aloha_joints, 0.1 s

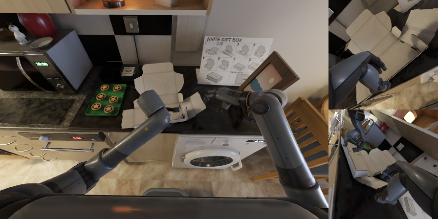R joints -5 37 4 132 64 -67 -25, 503 -224 141, 28 20 -94, 62 71 33, 49, tips 17 14 123, 26 79 125, 6 80 124, -13 40 67. L joints 18 17 -45 122 1 -104 57, 461 38 81, -14 -2 -99, -99 -7 14, 34, tips 17 -21 123, 26 -72 125, 6 -71 124, -13 -40 67. Torso joints 757. Base. Head 1 52. Camera 125 1 590, 61 1 -79, 1 -100 0
[0.310, 0.302, -0.790, 2.132, 0.021, -1.823, 0.988, 0.35, 0.017, -0.021, 0.123, 0.026, -0.072, 0.125, 0.006, -0.071, 0.124, -0.013, -0.040, 0.067, -0.082, 0.651, 0.069, 2.300, 1.114, -1.164, -0.436, 0.51, 0.017, 0.014, 0.123, 0.026, 0.079, 0.125, 0.006, 0.080, 0.124, -0.013, 0.040, 0.067, 0.757, 0.000, 0.000, 0.000, 0.014, 0.914]

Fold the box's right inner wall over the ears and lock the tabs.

[0.339, 0.309, -0.705, 2.189, 0.073, -1.901, 0.932, 0.30, 0.017, -0.026, 0.123, 0.026, -0.069, 0.124, 0.006, -0.069, 0.124, -0.013, -0.040, 0.066, -0.080, 0.650, 0.066, 2.301, 1.110, -1.164, -0.434, 0.51, 0.017, 0.014, 0.123, 0.026, 0.079, 0.125, 0.006, 0.080, 0.124, -0.013, 0.040, 0.067, 0.757, 0.000, 0.000, 0.000, 0.014, 0.914]
